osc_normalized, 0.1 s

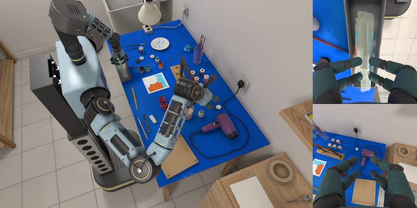R 519 -298 441, 62 17 -77, 26 -96 -1, 24, tips 19 -20 131, 19 20 131, -19 20 131, -19 -20 131. L 249 443 55, 0 0 -100, -100 1 0, 11, tips 19 15 108, 19 -12 108, -19 -12 108, -19 15 108. Base. Camera 161 -730 1185, 15 54 -83, 94 -34 -5

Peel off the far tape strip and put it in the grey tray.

[0.000, 0.000, 0.000, 0.000, 0.000, 0.000, 0.57, 0.000, 0.000, 0.000, 0.000, 0.000, 0.000, 0.000, 0.000, 0.000, 0.000, 0.000, 0.000, 0.003, 0.001, -0.030, 0.000, 0.000, 0.000, 0.83, 0.000, 0.000, 0.000, 0.000, 0.000, 0.000, 0.000, 0.000, 0.000, 0.000, 0.000, 0.000, 0.000, 0.000, 0.000]
